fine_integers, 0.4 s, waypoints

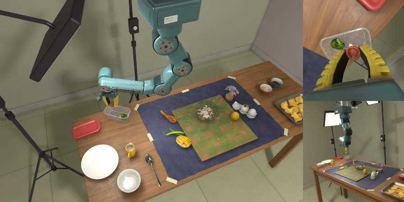R 161 255 114, 0 0 -100, 64 77 0, 28. Base. Camera -692 348 1070, 61 -25 -75, -38 -92 0
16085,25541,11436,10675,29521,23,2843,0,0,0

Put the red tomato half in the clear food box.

16221,25126,7446,10676,29524,33,2630,0,-6,0
